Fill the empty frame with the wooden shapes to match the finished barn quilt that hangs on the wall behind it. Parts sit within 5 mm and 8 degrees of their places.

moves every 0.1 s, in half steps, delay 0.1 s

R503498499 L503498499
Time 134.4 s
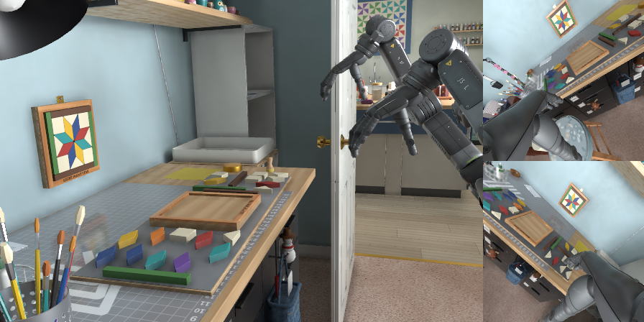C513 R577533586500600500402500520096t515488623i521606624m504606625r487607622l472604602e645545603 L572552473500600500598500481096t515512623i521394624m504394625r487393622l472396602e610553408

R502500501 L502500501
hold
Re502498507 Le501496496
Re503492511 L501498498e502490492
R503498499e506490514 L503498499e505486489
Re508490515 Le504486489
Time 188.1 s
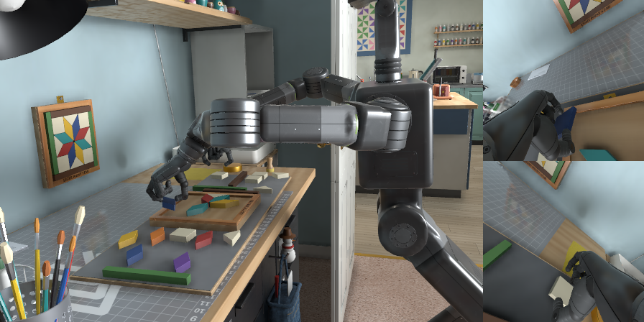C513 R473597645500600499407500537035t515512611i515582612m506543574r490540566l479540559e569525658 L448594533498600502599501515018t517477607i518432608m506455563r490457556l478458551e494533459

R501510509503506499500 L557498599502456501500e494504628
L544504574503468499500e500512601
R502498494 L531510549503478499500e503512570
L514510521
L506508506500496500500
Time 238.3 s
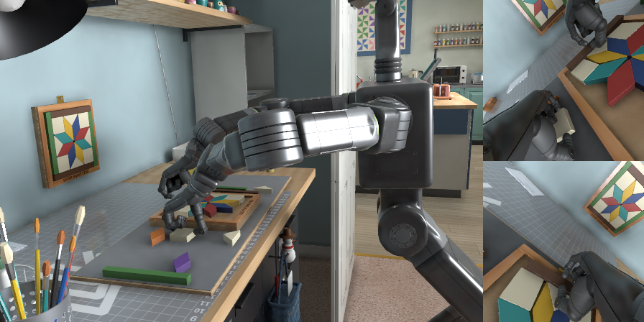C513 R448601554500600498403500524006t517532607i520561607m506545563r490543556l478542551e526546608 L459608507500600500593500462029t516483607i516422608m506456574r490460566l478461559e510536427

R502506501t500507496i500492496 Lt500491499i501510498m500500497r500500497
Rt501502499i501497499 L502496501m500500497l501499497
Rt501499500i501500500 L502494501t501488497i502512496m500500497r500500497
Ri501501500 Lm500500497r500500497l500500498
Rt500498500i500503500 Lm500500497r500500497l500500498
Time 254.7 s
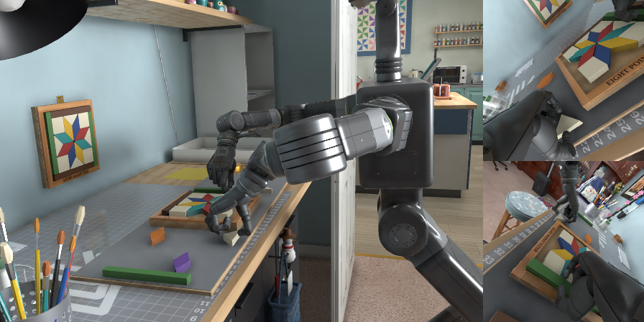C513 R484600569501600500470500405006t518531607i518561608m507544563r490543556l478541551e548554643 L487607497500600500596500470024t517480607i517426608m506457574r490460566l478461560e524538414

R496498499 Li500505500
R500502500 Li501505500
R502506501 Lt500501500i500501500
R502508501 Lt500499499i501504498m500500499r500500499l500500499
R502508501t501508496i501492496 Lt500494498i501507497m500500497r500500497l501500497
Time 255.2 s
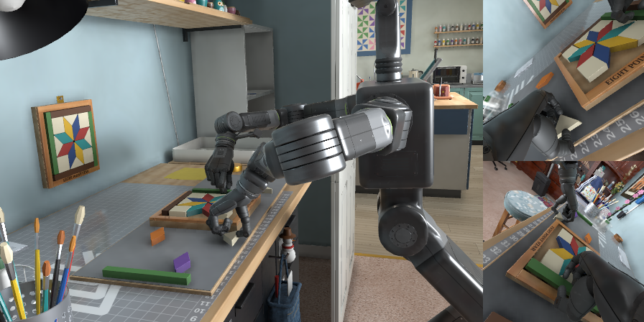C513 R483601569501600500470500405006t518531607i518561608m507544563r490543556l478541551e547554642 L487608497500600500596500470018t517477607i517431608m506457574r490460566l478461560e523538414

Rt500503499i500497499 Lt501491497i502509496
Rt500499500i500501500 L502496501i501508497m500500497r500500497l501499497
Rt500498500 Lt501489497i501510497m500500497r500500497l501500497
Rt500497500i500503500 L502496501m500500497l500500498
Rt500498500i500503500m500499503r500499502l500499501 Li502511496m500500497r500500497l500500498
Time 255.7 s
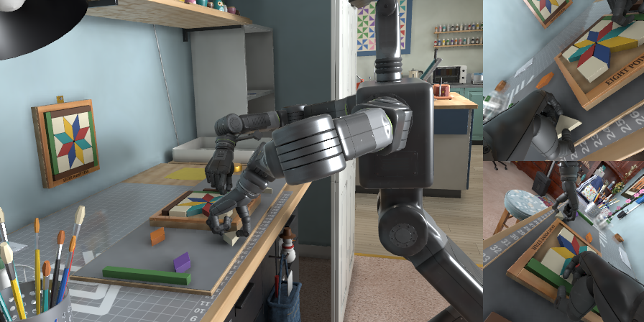C513 R483602569501600500470500405007t517530607i518561608m507544563r490543556l478541551e547555642 L487608497500600500596500471017t517476607i517432608m506457570r490460562l479460556e524538414

Rm500500506r501497504l500499503 Lt501489496m500500497l500500498
Ri499501500m500500507r500498506l501497504 Lm500500497r500499497l500499498
Rm500500506r500499504l501499505
Rm500500505 L502496501m500500497l500499498
R504496501t500498500i500503500m500500504r500500502 L502492501m500499498r499499498
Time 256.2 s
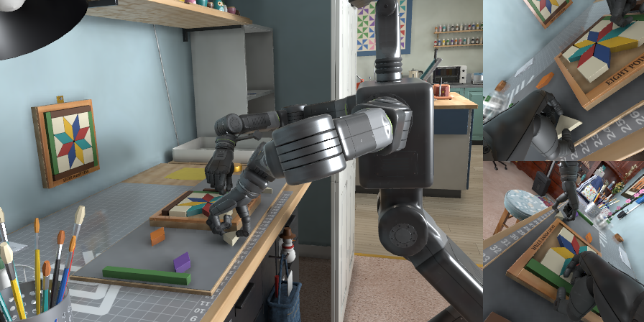C513 R483602569501600500470500405011t517528607i518564608m507544570r490540562l478539555e547555642 L487607497500600500596500471016t517476607i517432608m506457565r490459558l479460553e524538414

R508484507t499492501i499508500r500500502l500500502 L504478501
R518472516t499491500i499509500r500500502 L503460505
R544474539r500500502l500500502 L504440520m500499499r500498499l500499500
R573486562r500500502e532498531 L503432543e468464528
R592494581500502500500l501500501e595492573 L506450583502500501500e429458568
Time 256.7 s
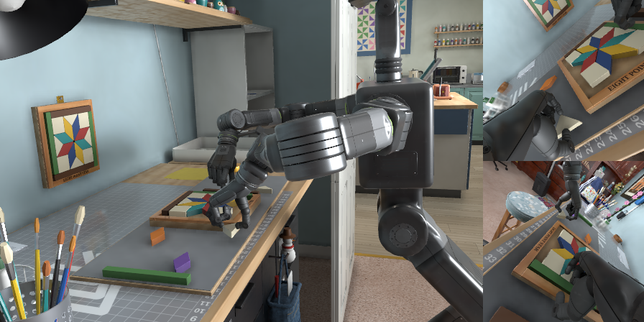C513 R486598571500600500470500405024t517520607i517573608m507544574r490540564l478539559e550553645 L487601498500600500596500471017t517476607i517432608m506455563r490458556l478459551e524536414

R600498590e609488574 L504476614e402464606
R597500586e612488564 L505496633503500499500e397476631
R586504575e602494548 L507500634e411484638
R562510551 L506498623503498499500e430492631
R537518530 L505500606504498499500e452494615
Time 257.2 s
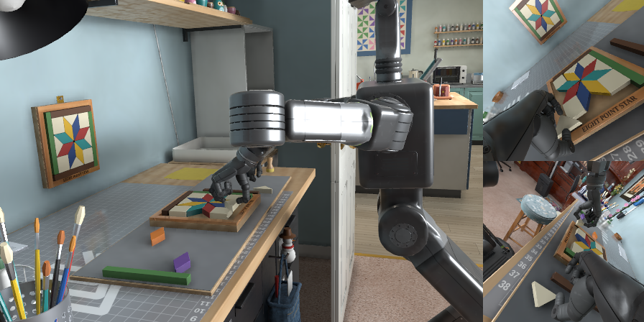C513 R509598592500600500469500405025t517519607i516574608m507544574r490540566l479539560e576552661 L488595525501600502596500471017t517476607i517432608m506455563r490457556l478458551e503528439

R515516511 L503504578e470502585
R506510502 L504510547e483508555
L502510520e492508525
L501504504
hold
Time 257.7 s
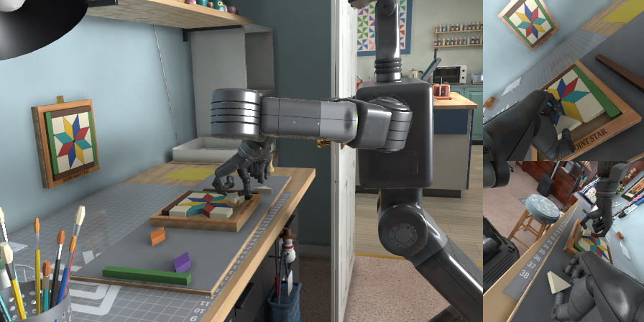C513 R514602596500600500469500405025t517519607i516574608m507544574r490540566l479539560e582552663 L489596543501600503596500472017t517476607i517432608m506455563r490457556l478458551e495529459

hold
hold
hold
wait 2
R501496496
hold
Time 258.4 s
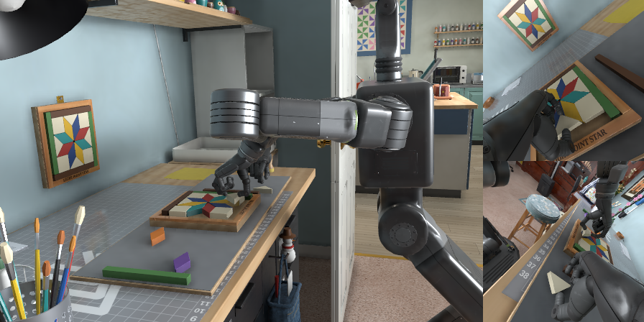C513 R514602596500600500469500405025t517519607i516574608m507544574r490540566l479539560e581552663 L489597543501600504596500471017t517476607i517432608m506455563r490457556l478458551e495529459

hold
hold
R503510499 L501504498500502500500
R503520497 L501512496
R501526496502502501500 L501518496497502501500
R501522498 L503518499
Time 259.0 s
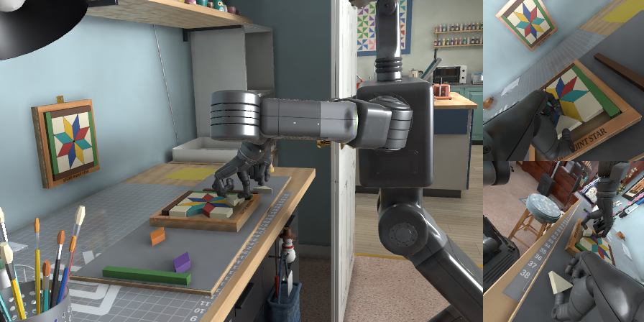C513 R514604596500600500469500405025t517519607i516574608m507544574r490540566l479539560e581553663 L489598543501600503596500470017t517476607i517432608m506455563r490457556l478458551e495530458

R501516498 L503514499
R502510501t500502500i500497500 L501510498
R501504498t500505500i500495500 L496506499
Ri501495500 L494502500
Ri501495500 L494500500
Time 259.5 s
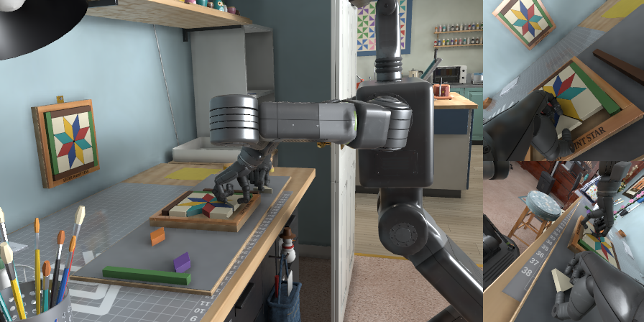C513 R513608596500600501469501405020t517522607i517570608m507544574r490540566l479539560e581554663 L488602543501600502595500470017t517476607i517432608m506455563r490457556l478458551e494532459

Rt501503500 L496498499t500492497i501508497
Rt500499499i500498499 Lt500497499i500503499
Rt500502498i500497498m500500498r500500498l500500498 Lt500501500i500499500
Rm500500497r500500497 Lt500502500
Rt501504499i501496499m500500497l500500498 Lt500503500i500498500
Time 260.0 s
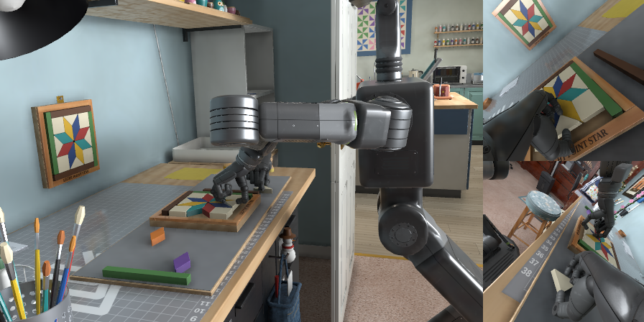C513 R513608596500600501469501405018t517523606i517568607m507544573r490540565l479539559e581554663 L487602543501600502595500470018t517477607i517432608m506455563r490457556l478458551e494532459

Rt500504499i501495499m500500497r500501498l500501498 L501498498t500503500i500497500
Rt500504499i501494499m500500497r500501498l500501498 Lt500501500
R503498499t500505498i501493498m500500497r500501497l501501498
Rt500506498m500500497l500501498
Ri501492497r500501497l500500498
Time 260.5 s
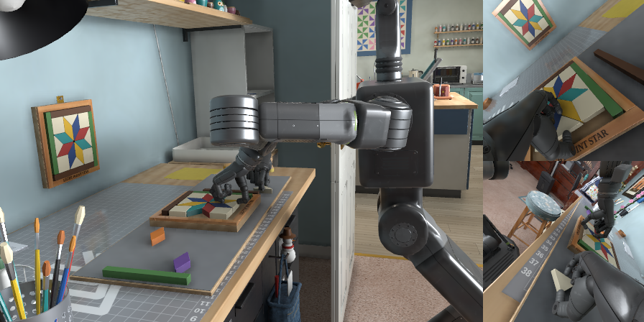C513 R513608596500600501469500405017t517524607i517568608m507544568r490541561l479540555e581554663 L487602543501600502595500470022t517479607i517429608m506455563r490457556l478458551e494532459

R503496499t500507497m500500498l500500498 L501496496t500496499i500503500m500502512r500503510l501503509
Rt500508497i501491496m500500498r500501498 L497484489500496500500t500498499i500501499l501503508
R501492498 L491472476500488500500t500495498i500504498m500501508r500502507l501501506
R501474498t500509497i502489496m500501498r500500498l500501499 L473474444500472500500t500492497i501507497m500499498r500500499l500499499e512486460
R498454493 L459488410501456498500t500497500i500502501m500499501r500500501l500500501e520490441
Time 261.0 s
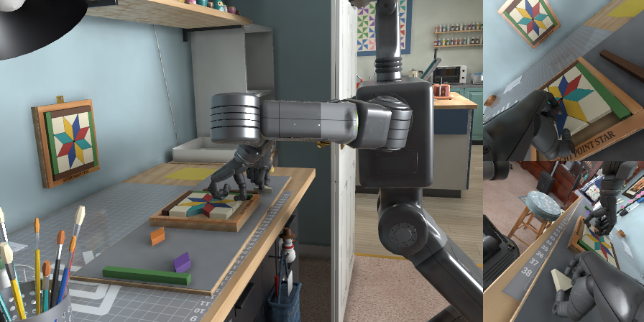C513 R513607596500600500469501405017t517524607i517568608m507544565r490542558l478541553e581554663 L485599540501600502597500475016t517475606i517432606m506457573r490460565l479461559e495531457

R487438475 L446496385499442497500i500501501m500500501r500500501l500500501
R468434448t501510496i502489495m500500499r500501499l500501499 L440498375498436499500t500503502i499498502m500500503r500500502
R445456420499498497500 L437500372498436499500t500501500i500502500m500500501e530504436
R426480395 L438500370498436499500t500500501i500499500r500500501
R419496383e378502429 L437498374498436499500
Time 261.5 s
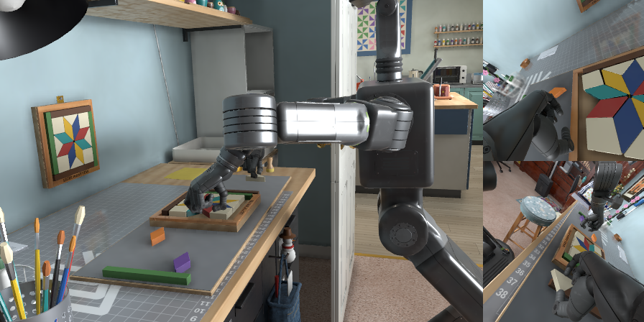C513 R506595584501600500469500405017t517524607i517568608m507545563r490543556l478542551e571551660 L471598511501600503597499525013t517473606i517434607m506457574r490460565l479461559e501531441

R416498380500498500500e381498417 L439500372498434499500
R417498382e390498407 L438498374498434499500t500500499
R417498382498500499500e398498395 L440496375496434501500t500500499
R419498383498500499500 L440496375496436501500
R418498385 L442498377497436501500
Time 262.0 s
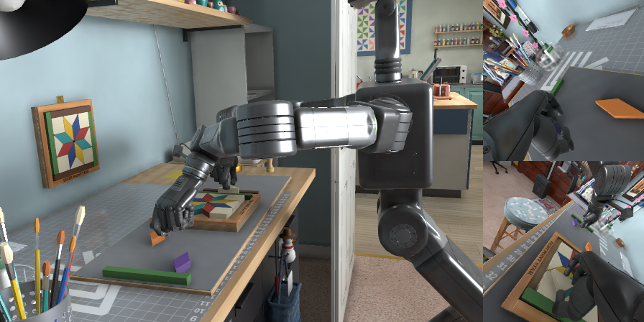C513 R484595555503600500470501405017t517524607i517568608m507545563r490543556l478542551e543551638 L456598479500600501568499574013t517473606i517433607m506456574r490460566l479461559e508532429

R423498390 L446498385498440499500e504502495
R430500401499500502500 L450500397497446501500e499498502
R449506428 L466508427497462501500
R467510456499500502500 L481516459497476501500
R485512481 L494516486
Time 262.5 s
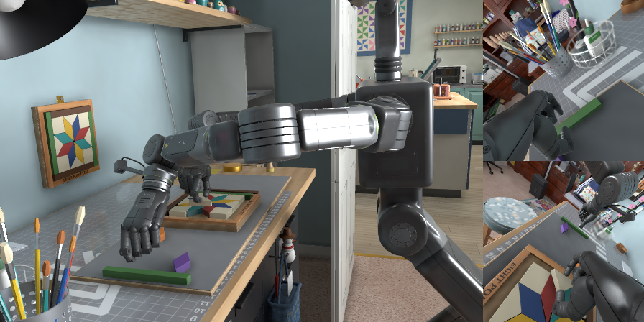C513 R468595530504600500471501404017t518524607i518568608m507545563r490543556l478542551e527550609 L443600454500600501530499595013t517473606i517433607m506456574r490460566l479461559e510533427

R497506497 L499506497
hold
hold
hold
hold
hold
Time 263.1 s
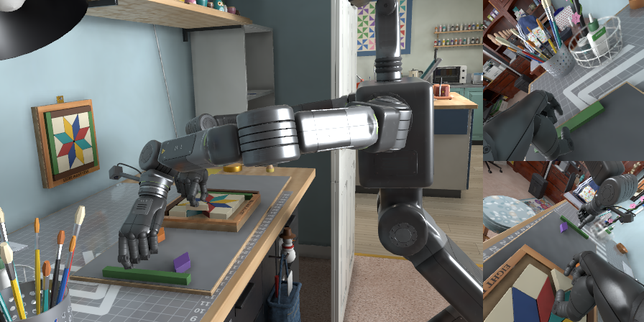C513 R466597529503600499471500404017t518524607i517568608m507545563r490543556l478542551e526551606 L443602452500600500527500596013t517473606i517433607m506456574r490460566l479461559e509535428

L503496505
R503498503
L505496506
Rt499510495
hold
hold
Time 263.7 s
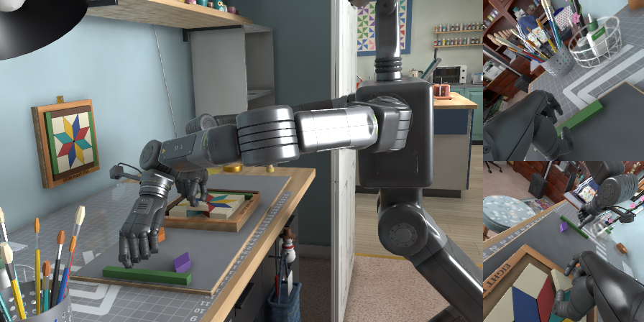C513 R466597529503600499471500404017t517524607i517568608m507545563r490543556l478542551e526551606 L443602453500600500527500596013t517473606i517433607m506456574r490460566l479461559e509535428

R502502501501500504500 L502508501
R502508501502502507500 L501520503500498500500
R502516501 L501526503
R504516501 L501522503
R502514501 L504514501
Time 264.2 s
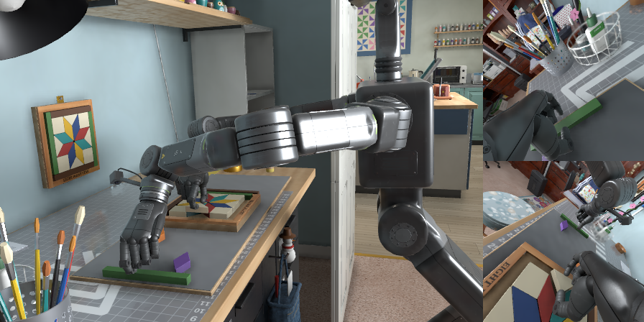C513 R466599529500600500470500405017t517524607i518568608m507545563r490543556l478542551e527552607 L443605453500600500527500596013t517473606i517433607m506456574r490460566l479461559e508536429

R503510503 L504508501t500498500i500502500
R502506507 L502502501t500495500i500504500
R502502513 Li500504500
R502500515 Li500504500
R500498513t500507497i501492497 Li500505500
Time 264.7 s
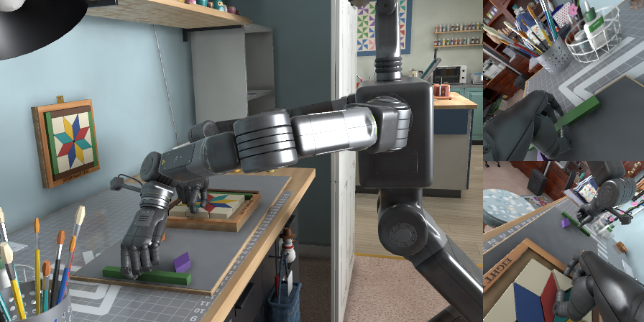C513 R466602530500600500470500405017t517524607i518568608m507545563r490543556l478542551e527554607 L443608453500600500527500596008t517469606i518436607m506456574r490460566l479461559e508537429

Rt500503499i500497499 Lt500503500i500501500
Rt500499500i500501500 Lt501499498i501503498m500500499r500500499l500500499
Rt500498500 Lt501494497i501506496m500500497r500500497l500500497
Rt500497500i500502500 Lt501491496i502508495l501500497
Rt500497500i500504500m500499503r500499502l500499502 Li501508496m500500497r500500497
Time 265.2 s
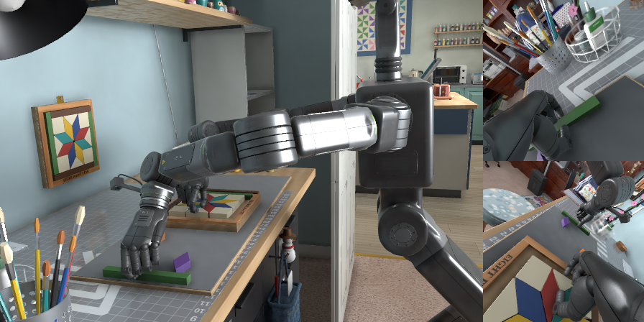C513 R466602531500600500470500405018t516523607i517568608m507545563r490543556l478542551e527554608 L443608453500600500527500596007t518469605i518438607m506456573r490460565l478461558e508537429

R504498501t500499500i499504500m500499507r500498504l500499503 Lt501491496i502510496m500500497r500500497l501499498
Ri499502499m500498507r500497504l501498505 Lm500500497l501500498
Rt500501499m500500506r500499505l501499503 Lm500500497r500500497l500500498
Rm500500504r500499504 Lm500500497r500500497l500500498
R503494503t500503499i500497500m500501504r500500505l500499504 L502496501
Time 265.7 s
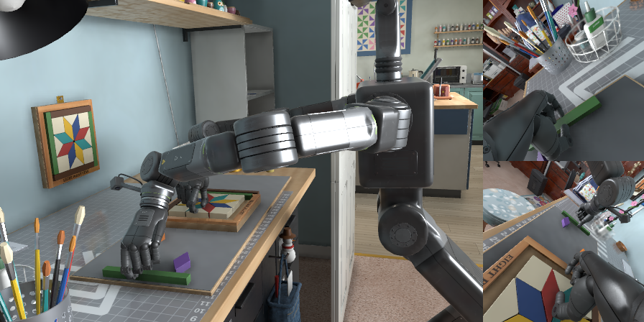C513 R466602531500600500470500405021t516521607i517572608m507543571r490540561l478540556e527554608 L443608453500600500527500596006t518468606i519438608m506456568r490460561l479460555e508537429

R507482513t501505500i501495500 L502494501m500500497r500499497l500499498
R512470529e508482534 L502490501
R527474567e521486567 L503474503
R543488603t500498500e541496598 L505456506500504500500m500499498r500499499l500499499
R553496627t500502499i501496499m500500498r500500498l501500498e557504612 L507436517500518500500
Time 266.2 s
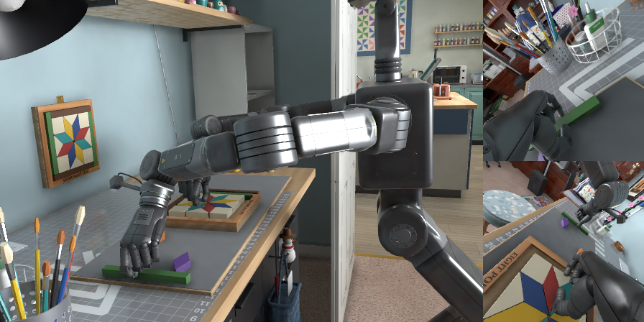C513 R468598537500600501470500405014t517526606i518567607m507544575r490540566l478539560e529552615 L443606453500600500527500596006t518468606i519438608m506456564r490459557l479459552e508537429

R556498637500502500500t499500500i499500500m499500500r499500500l501500500e568506611 L511432531500538500500e519472481
R557498641t500503499i500496499m500500499r500500499l501500499e578506606 L517450547500560500500r499499499e522476475
R557498639t500500501i499502501m500500501r500500501l500500501e584504595 L520478556500574500500e525490472
R555502632e583504582 L521498561501580498500e525500472
R549502620e576504565 L520500563501584498500e525504472
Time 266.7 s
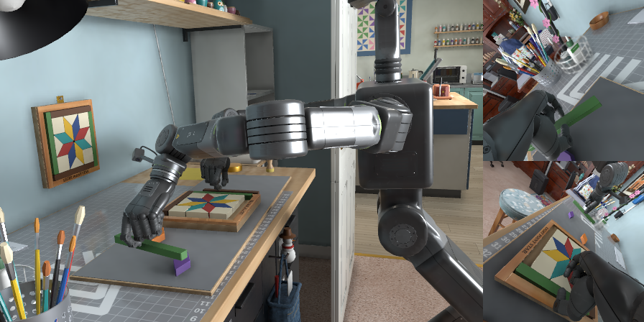C513 R481598570499600500469500405012t517528606i518565607m506544574r490540565l479539559e547553642 L445595462500600500560500580006t518468606i519438608m506455563r490458556l478458551e513532424

R535512588e556508542 L520498565500584500500e525504474
R523520555e537508524 L522496565502584501500e524504476
R512518523 L522498563503582499500e521504479
R504508508 L520498563503582499500e518504483
L520496565503584499500e512504489
